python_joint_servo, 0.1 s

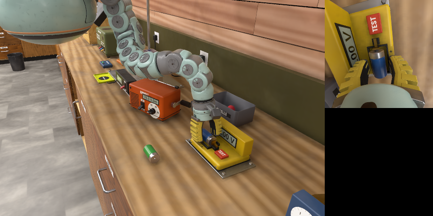R joints 15 8 30 19 53 -32 41, 542 -290 55, 15 -11 -98, -92 -38 -9, 45. Torso joints 723. Camera 374 -957 499, 3 89 -46, 100 -4 0
arm.servo_j([0.262, 0.142, 0.517, 0.338, 0.927, -0.564, 0.716])
arm.gripper.move(0.045)
torso.move(0.723)

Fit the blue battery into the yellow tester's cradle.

arm.servo_j([0.262, 0.143, 0.517, 0.338, 0.927, -0.565, 0.716])
arm.gripper.move(0.047)
